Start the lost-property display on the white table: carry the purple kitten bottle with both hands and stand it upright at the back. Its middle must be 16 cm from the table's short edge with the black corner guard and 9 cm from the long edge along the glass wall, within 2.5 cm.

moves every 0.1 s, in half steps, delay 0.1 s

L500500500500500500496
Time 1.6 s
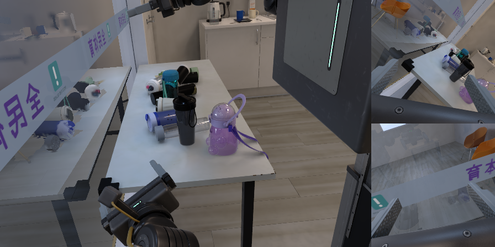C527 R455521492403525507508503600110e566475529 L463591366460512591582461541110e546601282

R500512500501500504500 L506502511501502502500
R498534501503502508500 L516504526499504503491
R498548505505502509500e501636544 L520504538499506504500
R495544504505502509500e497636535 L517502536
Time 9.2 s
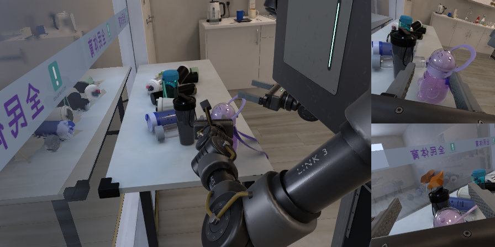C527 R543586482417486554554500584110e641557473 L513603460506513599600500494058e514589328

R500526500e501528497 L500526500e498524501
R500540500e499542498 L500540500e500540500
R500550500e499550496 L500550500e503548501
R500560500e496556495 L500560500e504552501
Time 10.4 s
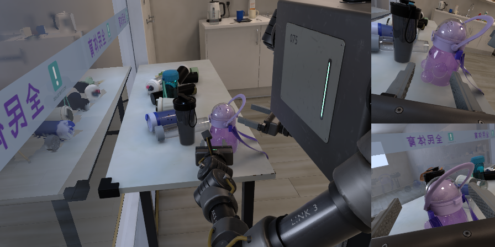C527 R543609482417486554554500584110e640580472 L513626460506513599600500494058e514611329

R500550500e499552498 L500550500e500550500
R500546500e500550500 L500546500e500550500
R500534500e501542504 L502534499e496546499
R500518500e501526504 L500520500e496528499
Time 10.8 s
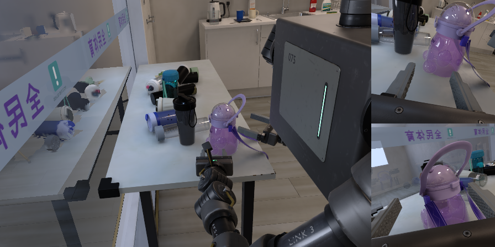C527 R543620482417486554554500584110e640590472 L513636460506513599600500494058e514621328

Re501512502 Le498512501
L500500500
hold
hold
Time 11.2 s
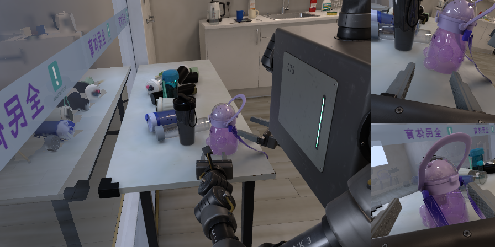C527 R543622482417486554554500584110e641593473 L513638460506513599600500494058e513625328

hold
R486514515496500495500
R471530533492498488500
R451544553486496479500
R442548563484496474500
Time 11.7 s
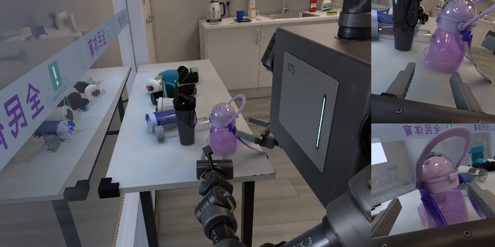C527 R541624484416490554554500584110e639593476 L513638460506513599600500494058e513625328

R434536559486496479500
R436518546491498486500
R449506531
R468502518
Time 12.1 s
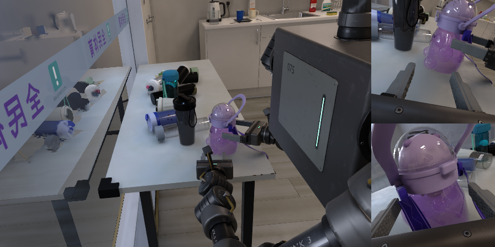C527 R529631495414505552552500586110e631595489 L513638460506514599600500494058e513625328

R486502509
hold
R500500500
R499500498500500500460
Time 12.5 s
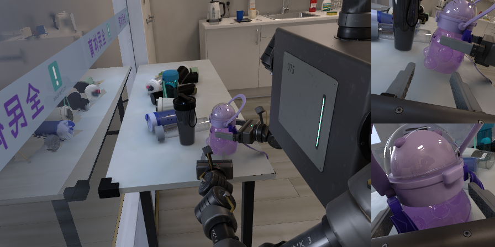C527 R525631498415506552552500585110e628597491 L513638460506513599600500494058e513625328

R499500498500500500460
R500500500500500500460
R500500500500500500490
R500500500500500500490
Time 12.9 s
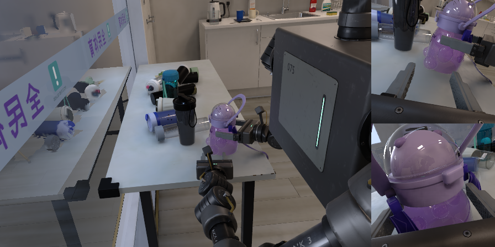C527 R525631498415507552552500585102e628597491 L513638460506513599600500494058e513625328

R500498500500500500490
R500498500500500500490
hold
hold
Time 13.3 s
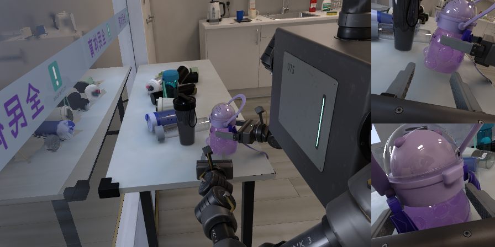C527 R525631498415507552552500585101e628597491 L513638460506513599600500494058e513625328

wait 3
R497502491500498500500
R490504482500496500500e491510503
R479504465500490500500
R468504450500486500500
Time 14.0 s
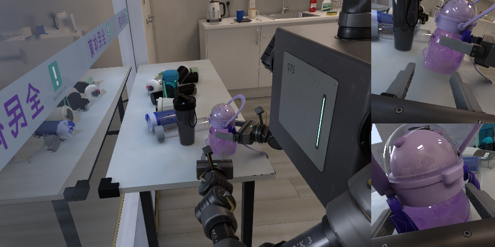C527 R524631496414506550551500586101e628598491 L513638460506513599600500494058e513625328

R460504442499482498500
R460502442499482498500
R469502454499484498500
R480502467
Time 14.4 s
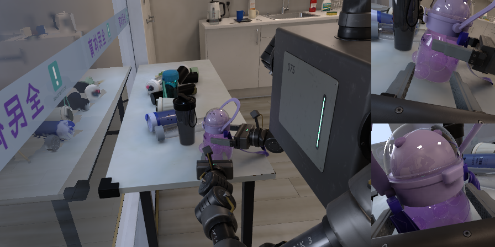C527 R517631486409506541541500591101e625602491 L513638460506513599600500494058e514625328

hold
R497500492499498498500 L500500500
hold
hold
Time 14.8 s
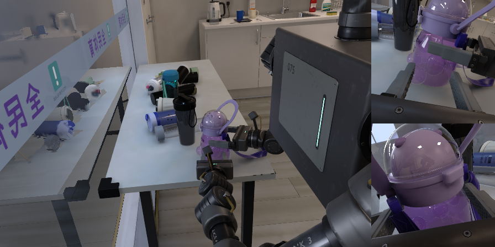C527 R515631483408507539539500592101e624604490 L513638460506513599600500494058e514625328

hold
hold
hold
hold
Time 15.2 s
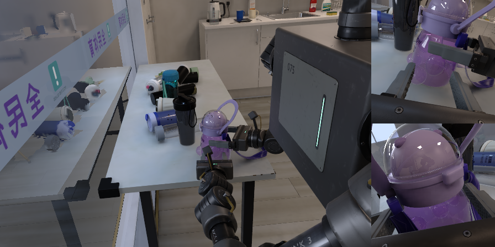C527 R515631483408507538539500592101e624603490 L513638460506513599600500494058e514625328

hold
hold
hold
hold
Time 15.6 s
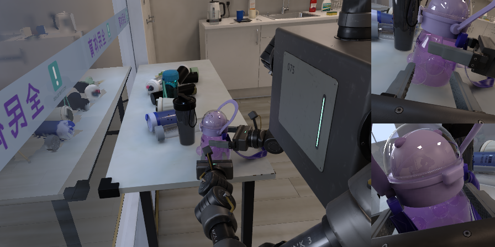C527 R515631483408507538539500592101e624603490 L513638460506513599600500494058e514625328

hold
hold
hold
hold
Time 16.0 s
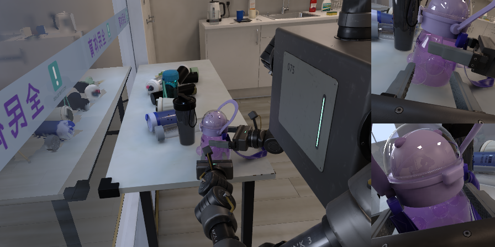C527 R515631483408507538539500592101e624603490 L513638460506513599600500494058e514625328

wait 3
L504504511
L506506523498500501500
L509508537
L506510540
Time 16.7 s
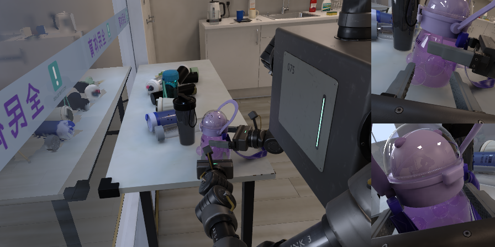C527 R515631483408507538539500592101e624603490 L514639462506514599600500494058e514625330

L506508536
L504504522e498490524
L501502510
hold
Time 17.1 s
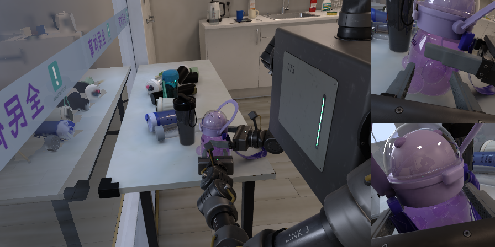C527 R515631483408507538538500592101e624603490 L515640468506514599600500494058e515624337

hold
L500498500500500500497
L500498500500500500496
hold
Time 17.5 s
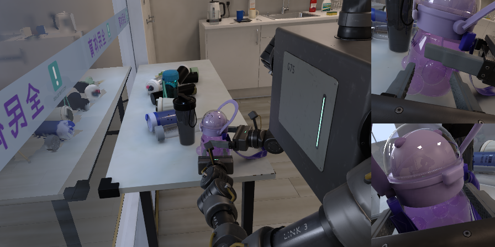C527 R515631483408507538539500592101e624603491 L515640469506514599600500494054e515623338

L500500500500500500497
hold
L500500500500500500497
hold
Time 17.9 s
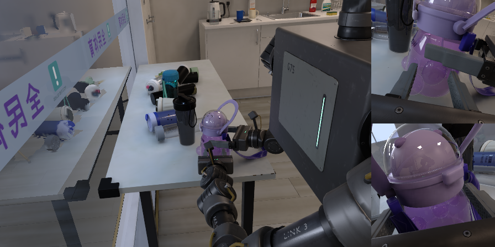C527 R515631483408507538539500592101e624603491 L515640469506514599600500494048e514623338

L500500500500500500497
hold
L500500500500500500497
hold
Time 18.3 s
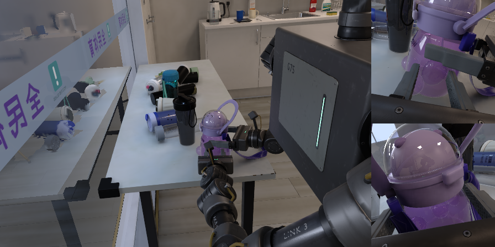C527 R515631483408507538539500592101e624603491 L515640469506514599600500494042e515623338

L502500499500500500497
hold
L499500498500500500497
hold
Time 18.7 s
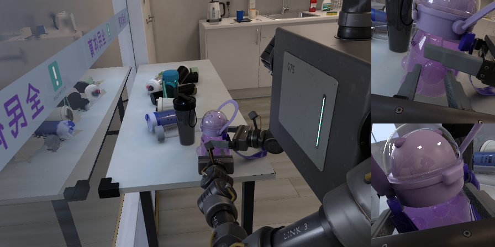C527 R515631483408507539539500592101e624603490 L515640469506514599600500493036e515623338

L498500501500500500497
hold
R499502498
hold
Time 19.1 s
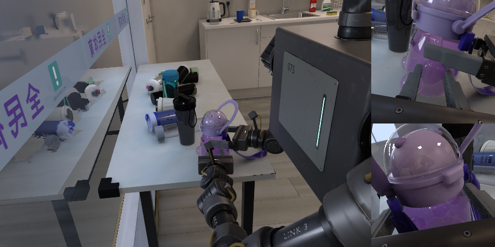C527 R515631483408507538538500592102e624603491 L515640469507514599600500493035e514623338

hold
R497496497500498500500 L496494499
R490488497 L490486497500496500500
R476478492500492500500 L479474495500490500500
R462470488500488500500 L467468490500486500500
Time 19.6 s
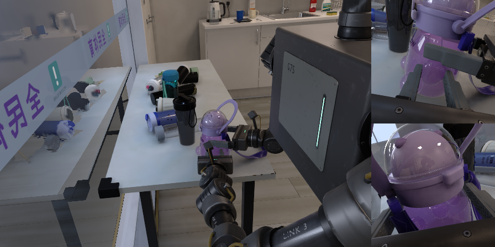C527 R514631482408507537538500593103e623603491 L514640468507514599600500493035e514622337

R438468481502482499500 L446466485500480500500
R418468478502478499500 L428468483500476500500
R398476476500474500500e409522562 L409474481500472500500
R387482480500474500500e395522564 L399480485502472499500
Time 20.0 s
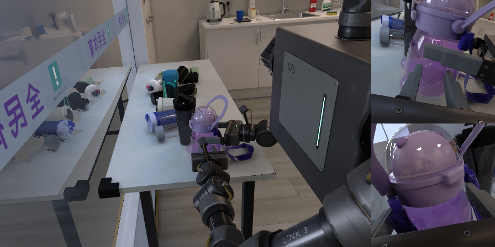C527 R504625480404507527527500596103e616604498 L505634466496515599600500504035e512622334

R380490483500476500500e385524559 L390488488502474499500
R379496487500480500500e386520549 L387494493500478500500
R379498494501484502500e385518540 L385498498500482500500
R381498499500488500500 L385498504500486500500
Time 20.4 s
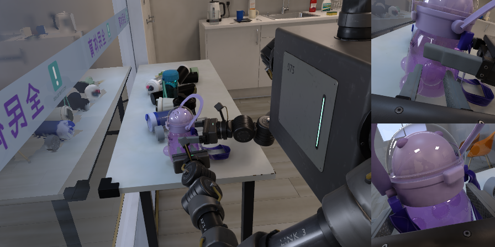C527 R482623476401507512512500599103e595608510 L486632463480514597598500520035e509620333

R387500504500490500500 L391498509500488500500
R396498507 L400498512
R414500509500496500500 L415498513
R433498509 L434498511
